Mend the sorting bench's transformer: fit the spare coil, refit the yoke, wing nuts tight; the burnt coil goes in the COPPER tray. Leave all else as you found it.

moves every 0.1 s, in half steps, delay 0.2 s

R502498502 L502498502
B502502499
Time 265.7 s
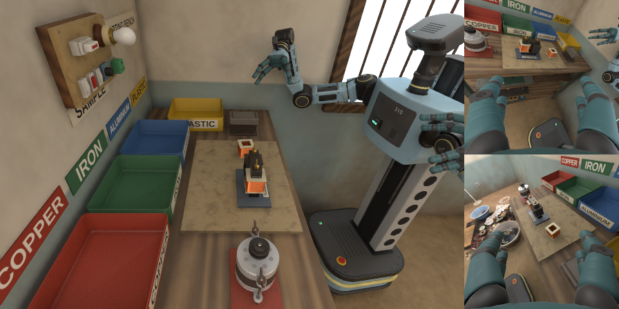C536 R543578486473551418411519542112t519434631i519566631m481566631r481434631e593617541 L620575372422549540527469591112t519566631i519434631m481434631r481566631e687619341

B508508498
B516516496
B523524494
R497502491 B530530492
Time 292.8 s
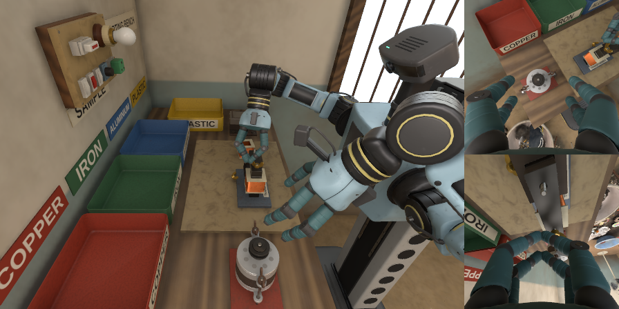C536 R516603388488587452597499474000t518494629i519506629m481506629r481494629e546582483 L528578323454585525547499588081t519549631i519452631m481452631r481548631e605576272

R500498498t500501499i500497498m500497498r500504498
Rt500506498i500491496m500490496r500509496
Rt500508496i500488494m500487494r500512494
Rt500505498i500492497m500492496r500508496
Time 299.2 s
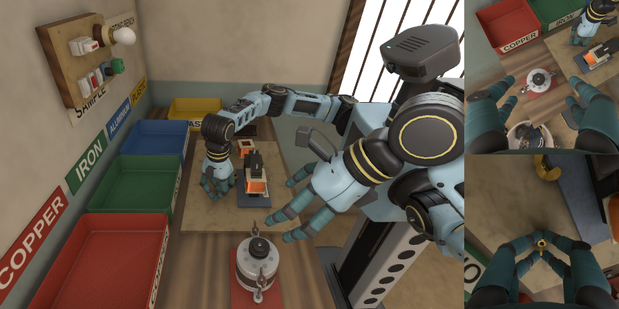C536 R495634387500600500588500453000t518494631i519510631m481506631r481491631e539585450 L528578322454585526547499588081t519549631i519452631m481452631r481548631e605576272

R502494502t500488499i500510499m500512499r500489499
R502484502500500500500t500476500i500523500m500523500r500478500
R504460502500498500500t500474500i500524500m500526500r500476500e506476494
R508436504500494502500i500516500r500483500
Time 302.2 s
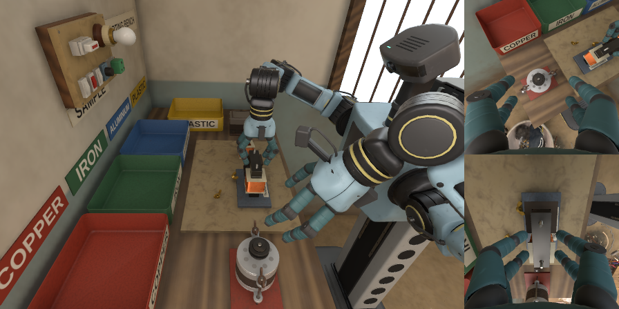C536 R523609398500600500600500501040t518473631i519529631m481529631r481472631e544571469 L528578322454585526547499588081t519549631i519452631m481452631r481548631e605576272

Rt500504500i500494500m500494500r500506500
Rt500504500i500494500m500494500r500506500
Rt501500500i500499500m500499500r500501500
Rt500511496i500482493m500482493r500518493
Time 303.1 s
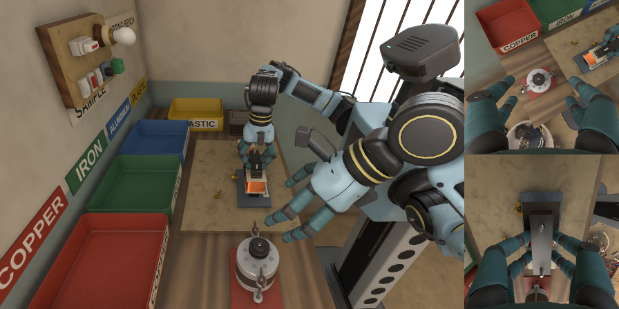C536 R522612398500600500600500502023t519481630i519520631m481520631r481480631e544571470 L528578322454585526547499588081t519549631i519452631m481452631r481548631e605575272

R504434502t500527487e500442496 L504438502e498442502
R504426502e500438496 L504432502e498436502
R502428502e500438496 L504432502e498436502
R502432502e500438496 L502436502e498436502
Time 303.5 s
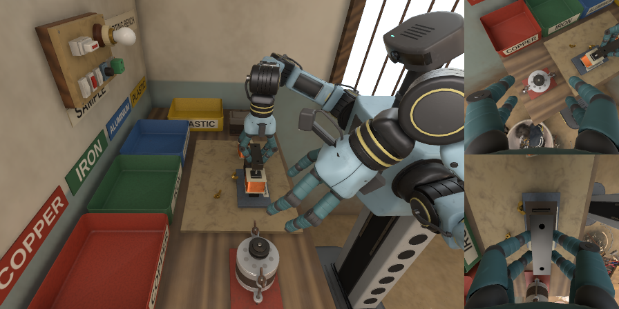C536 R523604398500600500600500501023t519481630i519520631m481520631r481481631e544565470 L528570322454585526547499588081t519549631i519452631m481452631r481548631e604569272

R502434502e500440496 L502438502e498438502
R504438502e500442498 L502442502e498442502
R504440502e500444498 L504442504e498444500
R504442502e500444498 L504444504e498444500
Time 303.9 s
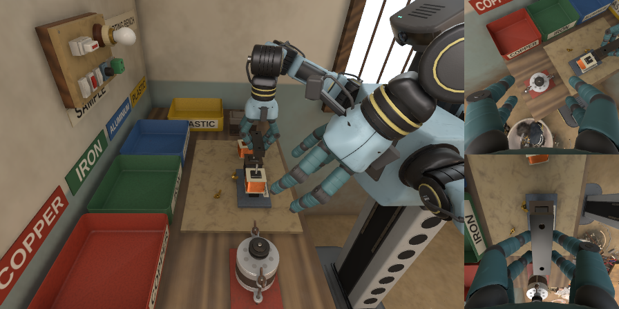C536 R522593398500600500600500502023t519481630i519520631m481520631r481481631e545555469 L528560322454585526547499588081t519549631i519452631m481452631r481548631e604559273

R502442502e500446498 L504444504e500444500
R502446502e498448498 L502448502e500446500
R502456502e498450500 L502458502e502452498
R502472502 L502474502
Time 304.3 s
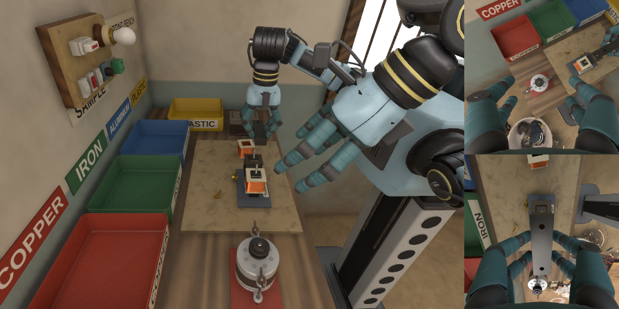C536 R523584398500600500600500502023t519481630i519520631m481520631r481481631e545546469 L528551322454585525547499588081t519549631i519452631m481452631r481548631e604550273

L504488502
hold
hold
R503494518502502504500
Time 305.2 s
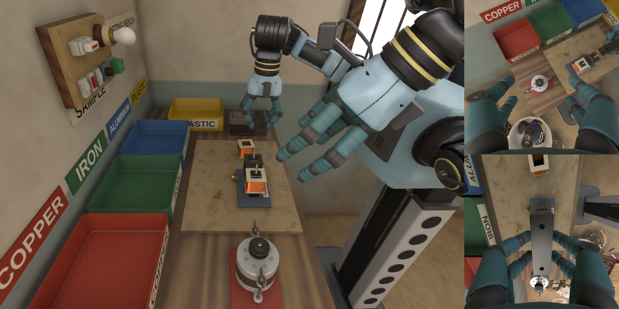C536 R522580402497600501600503500023t519481630i519520631m481520631r481481631e546540474 L528547322454585526547499588081t519549631i519452631m481452631r481548631e605544272

R502496660509516524500e572512620
R504496662509516524500e582524618
R504494662509516524500e590532611
R504496662509518524500e599542603
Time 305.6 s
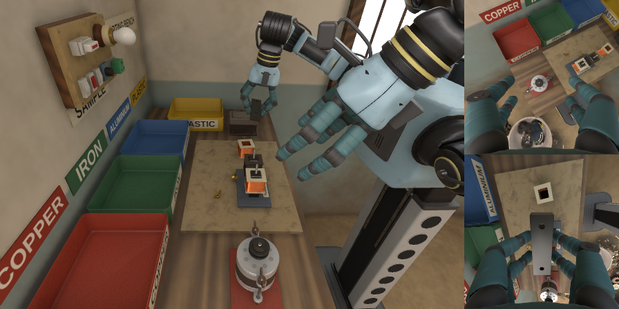C536 R522580425486599505599515492023t519481630i519520631m481520631r481481631e554541493 L528547323454585526547499588081t519549631i519452631m481452631r481548631e605544272

R504496662509518524500e607544592
R502496662509518524500
R504496660507516524500
R504496658507516524500
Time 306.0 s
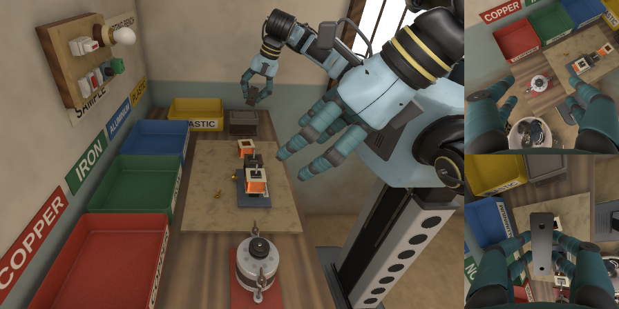C536 R522580451473596511594529484023t519481630i519520631m481520631r481481631e570547511 L528547323454585526547499588081t519549631i519452631m481452631r481548631e605544272

R504496652505516524500
R503496640505514522500
R502496612505512518500
R502496580505508514500
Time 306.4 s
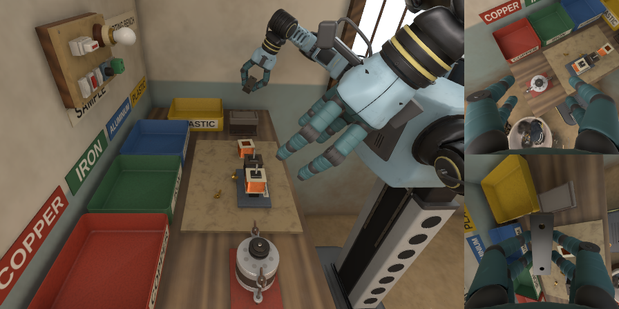C536 R521580477461591516588542477023t519481630i519520631m481520631r481481631e590557522 L528547323454585526547499588081t519549631i519452631m481452631r481548631e605544272

R504496544
hold
hold
hold
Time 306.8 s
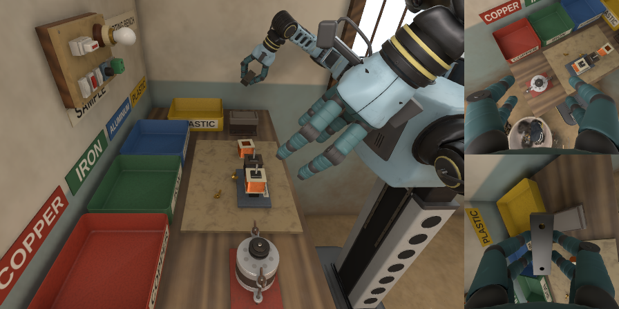C536 R521580493454587520582550473023t519481630i519520631m481520631r481481631e602563524 L528546323454585525547499588081t519549631i519452631m481452631r481548631e605544272

hold
hold
hold
R502494496
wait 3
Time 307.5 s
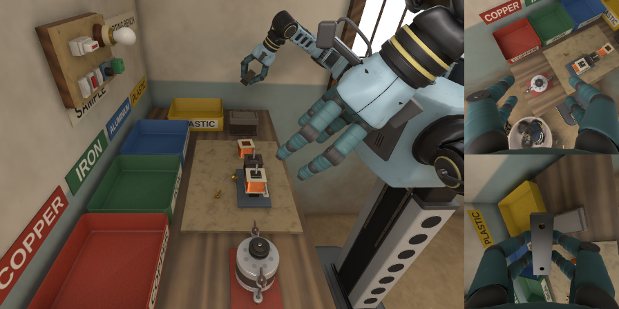C536 R521580494454586521582550473023t519481630i519520631m481520631r481481631e602563524 L528547323454585525547499588081t519549631i519452631m481452631r481548631e605544272

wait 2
L504502492502496498500
Rt499526487i501458473m501458473r501541473 L507510482506492496500
L510518468510486493500
L514530459517482487500e521532489
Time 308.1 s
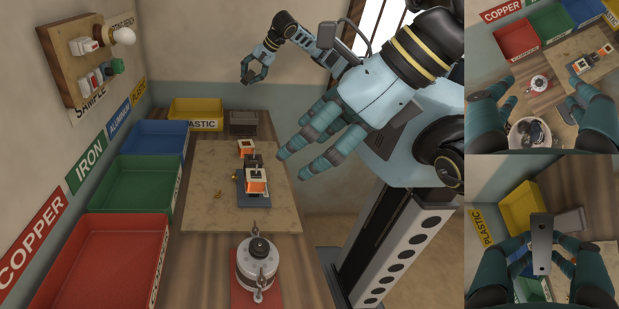C536 R521580493454586520582550473023t519481630i519520631m481520631r481481631e602563524 L528547322454585525546499589081t519549631i519452631m481452631r481548631e605544272

L517542451525478483500e527544487
L521554451531476478500e527560485
L522568457537476474500e519576487
L522580471542478468500e513584489
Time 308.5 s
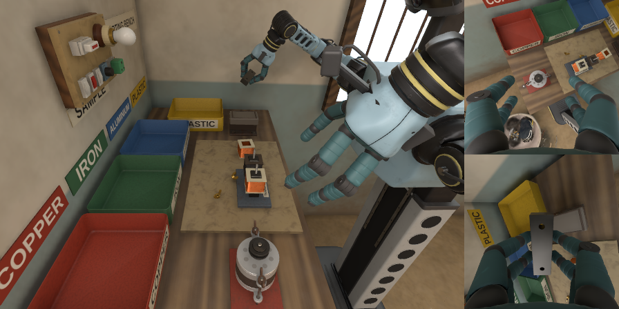C536 R521580493454586520582550473023t518481630i519520631m481520631r481481631e602563524 L530552316457585530537486592081t519549631i519452631m481452631r481548631e608549271

Re496502500 L518590491546484462500e500594496
L515594519550490459500e484602501
L511590553550502457500e459606510
L509588589547514452500e437604521
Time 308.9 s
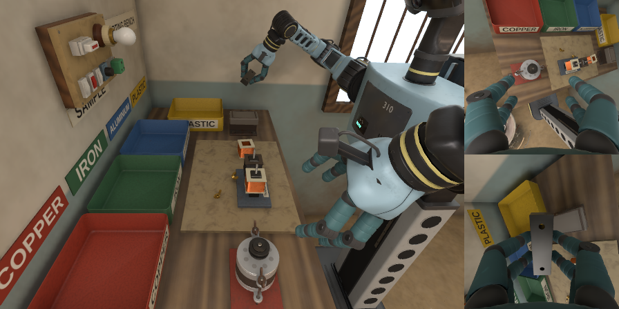C536 R521580493454586521582550473023t518481630i519520631m481520631r481481631e602564524 L533565312468583546521459589081t519549631i519452631m481452631r481548631e610563269

L512576621541526452500e416596532
L514562647532538456500e394584544
L513548667522550465500e377566556
L507536679511560483500e366546567
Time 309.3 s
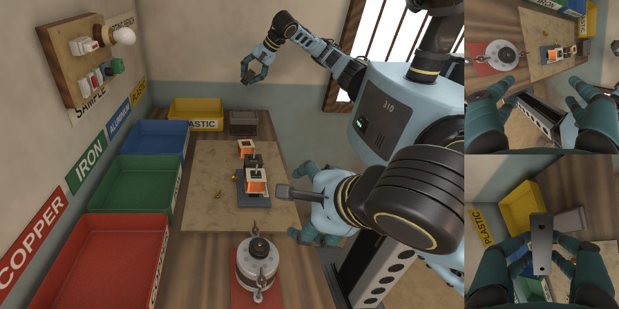C536 R521580493454586521582550473023t518481630i519520631m481520631r481481631e602563524 L535579327493573568512433573081t519549631i519452631m481452631r481548631e602580271

L494530684504566508500e362520577
L480528687500570534500e363494585
L466530684497574560500e371472587
L461532678496576576500e383454590
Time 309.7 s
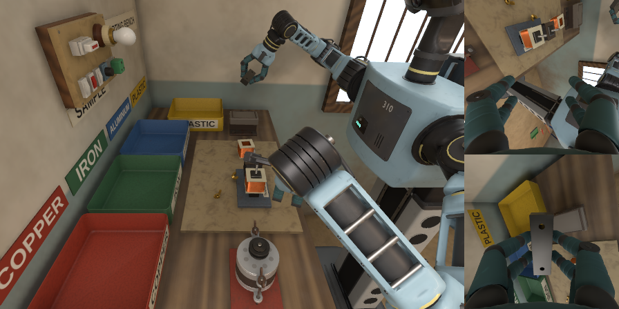C536 R521580493454586521582550473023t518481630i519520631m481520631r481481631e602563524 L536585356523568570529427562081t519549631i519452631m481452631r481548631e581589281

L460536662494576586500e401442585
L463538642492572586500e420432578
L468538618488568581500e436436573
L471534595486562571500e451438564
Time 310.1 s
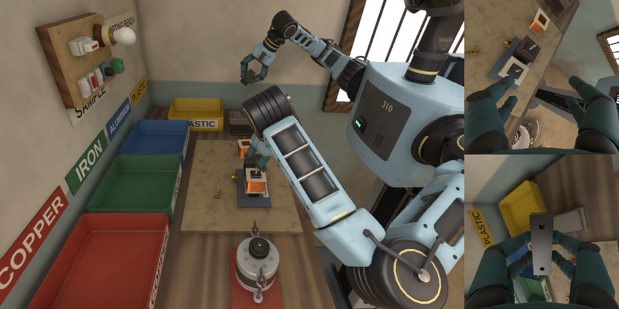C536 R521580494454586521582550473023t518481630i519520631m481520631r481481631e602563524 L529591384521580557577450541081t519549631i519452631m481452631r481548631e561583296

L476530571485552561500e463444554
L479524551485542549500e474456545
L486518533490530536500e485466527
L491508518495518522500e491482518
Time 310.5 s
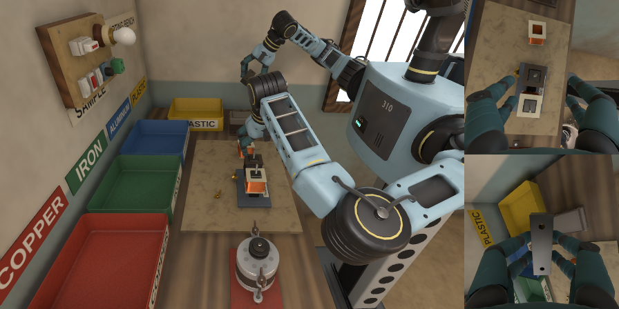C536 R521580494454586521582550473023t518481630i519520631m481520631r481481631e602563524 L525597400506589544598487512081t519549631i519452631m481451631r481548631e551572308

hold
Rt501526488m500458472
hold
hold
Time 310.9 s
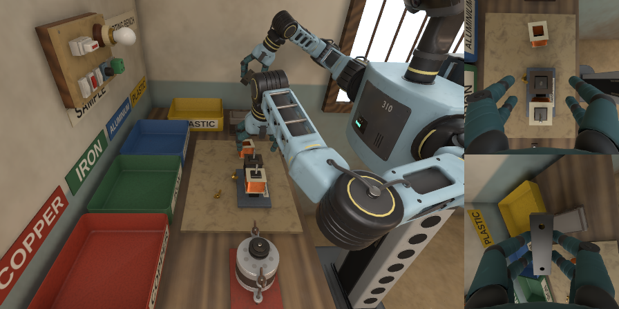C536 R521580493454586521582550473023t518481630i519520631m481520631r481481631e602563524 L523599404500591540600500502081t519549631i519452631m481452631r481548631e549568312

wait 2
L502500496
L502500494
hold
L504500494
hold
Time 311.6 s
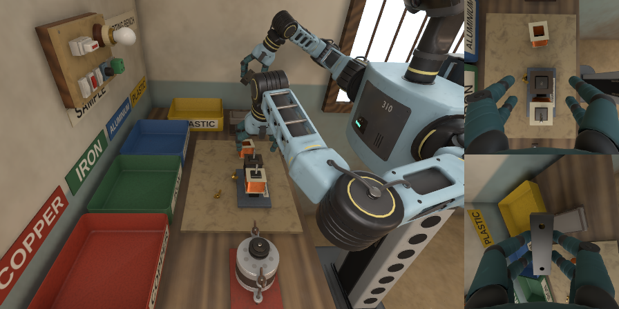C536 R521580493454586520582550473023t519481630i519520631m481520631r481481631e602563524 L522599403499591541600500502081t519549631i519452631m481452631r481548631e549568311

hold
hold
L502510498t500495500i500504500m500504500r500496500
L502526498
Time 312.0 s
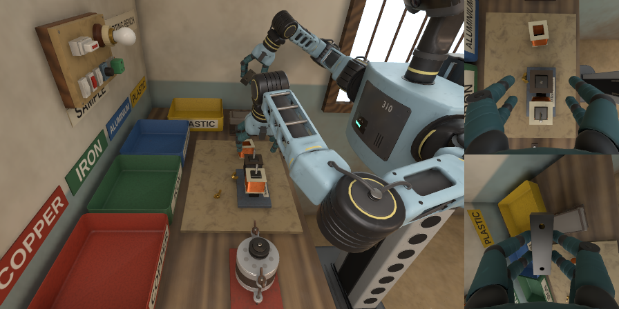C536 R521580493454586520582550473023t519481630i519520631m481520631r481481631e602563524 L523599403499591541600500502081t519549631i519452631m481452631r481548631e549568311

L502548500t500495500i500504500m500504500r500496500
L504566500t500495500i500504500m500504500r500496500
L504572502t500495500i500504500m500504500r500496500
L504570504t500495500i500504500m500504500r500496500
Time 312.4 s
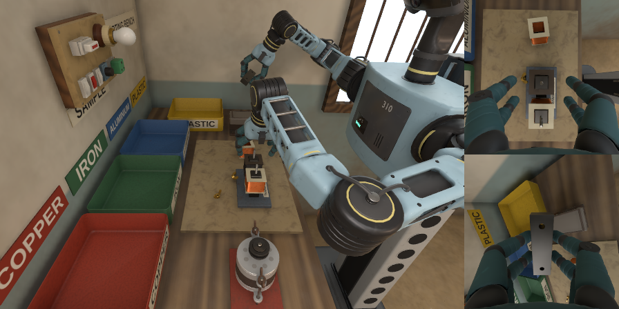C536 R521580493454586520582550473023t519481630i519520631m481520631r481481631e602563524 L522604403500591541600500502072t519544631i519455631m481455631r481545631e549570311

L504562508t500495500i500505500m500505500r500495500
L503552512t500495500i500505500m500505500r500495500
L503540512t500495500i500505500m500505500r500495500
L501526510t500495500i500505500m500505500r500495500
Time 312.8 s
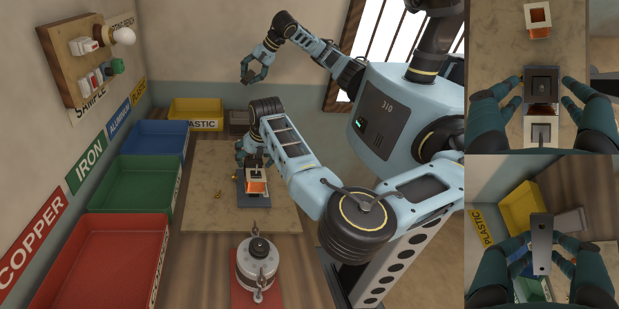C536 R521580493454586520582550473023t519481630i519520631m481520631r481481631e602563524 L523616405500591541600500502061t519537631i519460631m481460631r481540631e550575311

L502516506t500495500i500505500m500505500r500495500
Lt500495500i500505500m500505500r500495500
Lt500501500i500505500m500505500r500495500
Lt500501500i500500499m500500499r500495500
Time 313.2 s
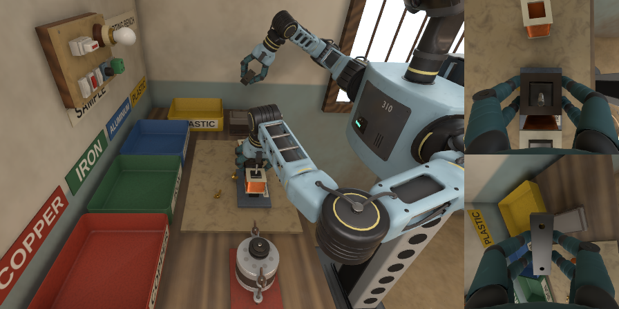C536 R521580494454586520582550473023t519481630i519520631m481520631r481481631e602563524 L523620407500591541600500502052t519533631i519465631m481465631r481535631e550578312

Lt500499500i500501500m500501500r500498500
Lt500491498i500510498m500510498r500490498
Lt500485497i500520496m500520496r500481495
Lt500483496i500525494m500525494r500475493
L502494498r500477494
L502486496
L502468498
L504444498
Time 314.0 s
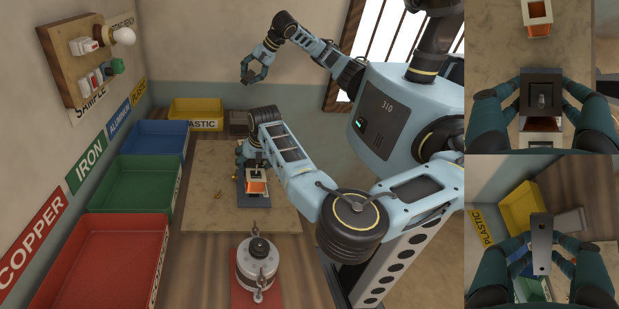C536 R521580493454586520582550473023t519481630i519520631m481520631r481481631e602563524 L523620407499591541600500502048t519531630i519467631m481467631r481531631e550578313

L504422498
L504404496
L500394494500498500500
L496394492498496500500
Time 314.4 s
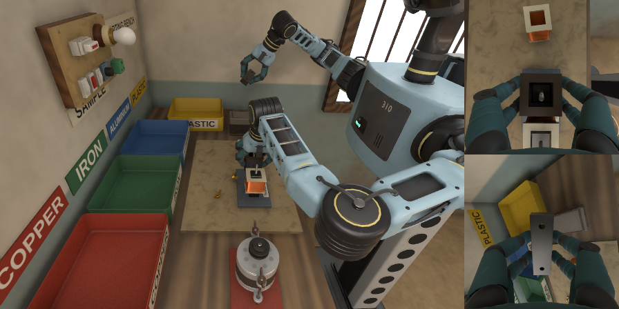C536 R521580493454586520582550473023t519481630i519520631m481520631r481481631e602563524 L523614407499591541600500502048t519531630i519467631m481467631r481531631e549575313

Rt499525489i501458473m501458472r501541474 L483406477496488500500
L464428460494476498500
L439450435492460498500
L416472414490446495500
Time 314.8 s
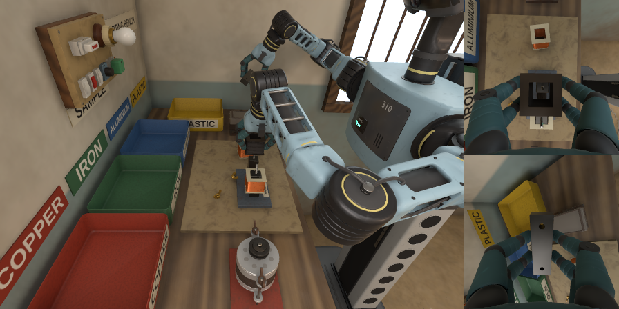C536 R521580493454586520582550473023t519481630i519520631m481520631r481481631e602563524 L521597406499592540600500504048t519531630i519467631m481467631r481531631e548567314

L401486397488436497500
L392494388488430497500
L392500388490428499500
L392506388492428502500
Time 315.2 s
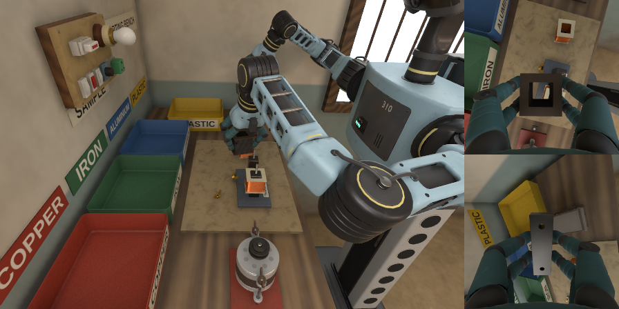C536 R521580493454586520582550473023t518481630i519520631m481520631r481481631e602563524 L509592394491594534595498530048t519531630i519467631m481467631r481531631e549563311

L394518388494428504500
L394530388496430506500
L394540390498430508500
L395546392499430510500
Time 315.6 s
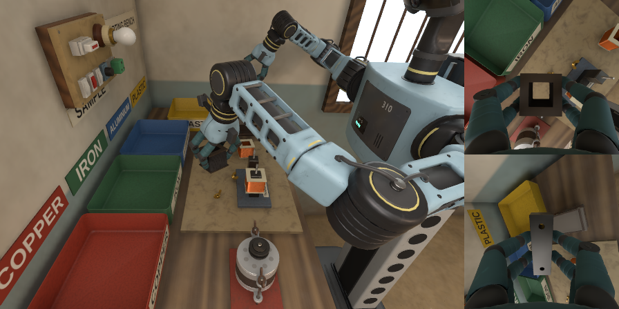C536 R521580493454586520582550473023t518481630i519520631m481520631r481481631e602563524 L490593376480595523576500565048t519531630i519467631m481467631r481531631e551561307

L395550392501432512500
L397552395503432514500
L399552397505434516500
L405548401507438516500
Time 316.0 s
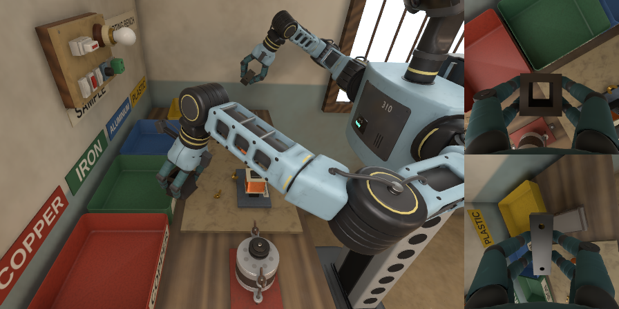C536 R521580493454586520582550473023t518481630i519520631m481520631r481481631e602563524 L472600358470594513545502589048t519531630i519467631m481467631r481531631e551563307

L420540414505448516500
L441530435503462512500
L464516458501474510500
hold
